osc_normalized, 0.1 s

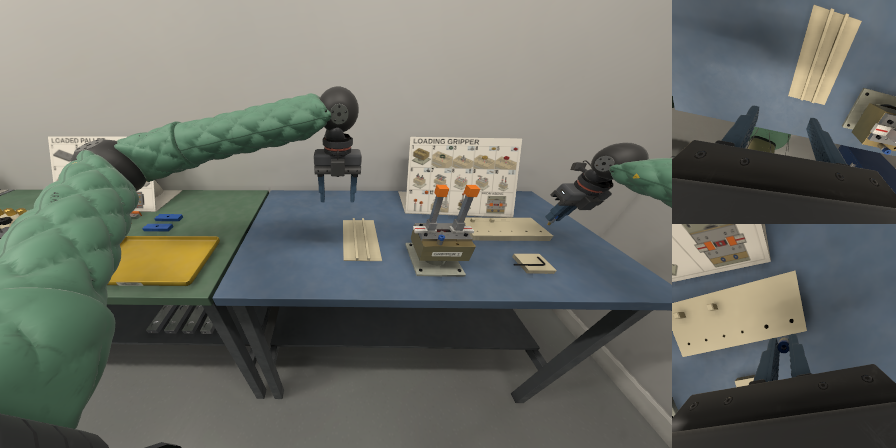R 888 -527 102, 26 5 -96, 21 -98 0, 15. L 664 135 213, 0 1 -100, 23 -97 0, 68. Base. Camera 149 17 503, 79 19 -58, 23 -97 0

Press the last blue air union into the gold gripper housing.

[-0.102, 0.101, 0.061, 0.000, 0.000, 0.000, 1.00, 0.000, 0.000, 0.000, 0.000, 0.000, 0.000, -0.23, 0.000, 0.000, 0.000]
